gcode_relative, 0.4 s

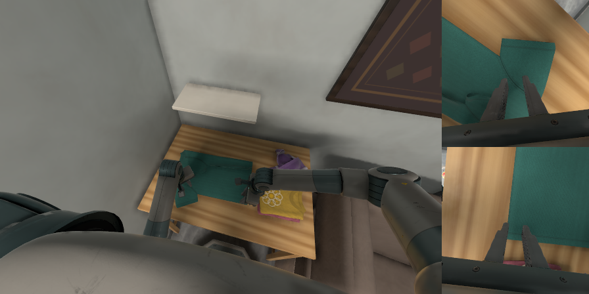R 423 -20 42, 1 21 -98, 100 1 1, 27. L 408 273 50, 16 0 -99, -70 70 -11, 30. Base. Head 14 54. Camera 125 18 867, 56 14 -81, 25 -97 0

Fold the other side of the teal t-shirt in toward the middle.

T2 G91 G1 X-17.8 Y-1.3 Z-0.5 A-2.2 B1.9 C14.9 S30.1
